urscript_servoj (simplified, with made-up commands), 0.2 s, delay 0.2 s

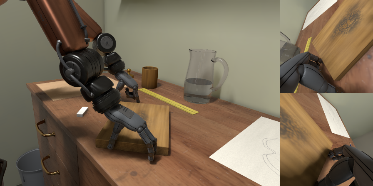R joints -44 57 -52 123 64 -10 -9, 468 -212 835, 0 0 -100, 70 -71 0, 81, tips 9 -10 103, 15 89 104, 3 90 105, -11 90 102. L joints -9 57 -3 82 0 19 -37, 591 32 841, -9 8 -99, -75 65 12, 61, tips 13 11 103, 9 -89 103, 5 -37 63, -9 -34 56. Torso joints 81. Camera 258 -552 1112, 53 78 -33, 84 -55 4
right: servoj([-0.7676, 0.9868, -0.9002, 2.1467, 1.1242, -0.1818, -0.1594])
right: rq_move(0)
right: set_thumb([0.009, -0.010, 0.103])
right: set_index([0.015, 0.089, 0.104])
right: set_middle([0.003, 0.090, 0.105])
right: set_ring([-0.011, 0.090, 0.102])
left: servoj([-0.1613, 0.9908, -0.0555, 1.4353, 0.0043, 0.3316, -0.6515])
left: rq_move(62)
left: set_thumb([0.013, 0.011, 0.103])
left: set_index([0.009, -0.089, 0.103])
left: set_middle([0.005, -0.037, 0.063])
left: set_ring([-0.009, -0.034, 0.056])
set_torso([0.081])

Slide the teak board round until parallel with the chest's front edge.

right: servoj([-0.3847, 0.7436, -0.6277, 2.1607, 0.5682, -0.3536, -0.1827])
right: set_thumb([0.018, -0.010, 0.103])
right: set_index([0.019, 0.089, 0.104])
left: servoj([-0.4184, 0.8893, -0.2681, 1.7798, 0.1068, 0.0792, -0.3825])
left: rq_move(61)
left: set_thumb([0.013, 0.010, 0.103])
left: set_index([0.017, -0.089, 0.104])
left: set_ring([-0.008, -0.034, 0.055])
